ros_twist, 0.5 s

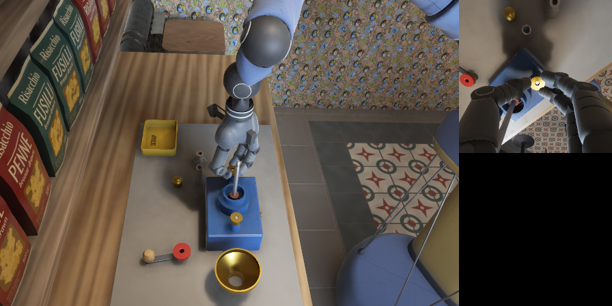R 774 -221 136, 0 0 -100, -91 -41 0, 14, tips 0 -19 174, 15 18 176, -15 16 176. Camera 1049 345 843, -29 -63 -72, -93 36 7

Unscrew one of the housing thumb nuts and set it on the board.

twist: {linear: {x: -0.001, y: 0.000, z: 0.007}, angular: {x: -0.02, y: 0.00, z: 0.70}}
gripper: {position: 0.000}
thumb: {thumb_x: 0.000, thumb_y: -0.001, thumb_z: 0.003}
index: {index_x: 0.000, index_y: 0.002, index_z: 0.001}
middle: {middle_x: 0.000, middle_y: 0.002, middle_z: 0.003}
